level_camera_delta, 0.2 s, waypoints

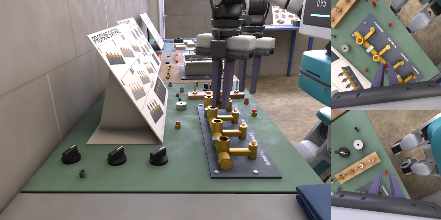R 263 264 819, 0 100 0, 77 0 -64, 28. L 133 232 615, -2 100 1, 81 2 -59, 13. Base. Camera 316, -1 37 93, 100 3 0

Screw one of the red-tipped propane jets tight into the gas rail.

R500500500500500500500 L530501465500480499487
